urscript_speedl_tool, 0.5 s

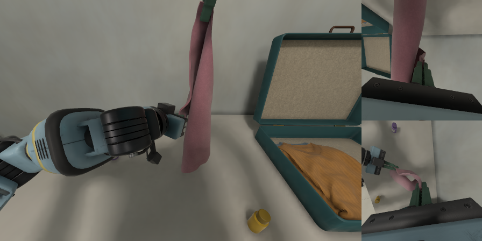R 55 -46 358, -18 87 47, -8 -49 87, 3. L -5 214 330, 41 40 82, -88 -7 48, 3. Base. Head 0 34. Camera 522, 0 57 83, 100 0 0

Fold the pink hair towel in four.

speedl(in_tool([-0.015, -0.040, -0.009, 0.01, 0.10, 0.05]), a=5) # right
rq_move(255) # right
speedl(in_tool([-0.004, 0.041, -0.056, 0.11, 0.17, 0.28]), a=5) # left
rq_move(254) # left
set_base([0.000, 0.000, 0.000])
set_head([0.00, 0.00])
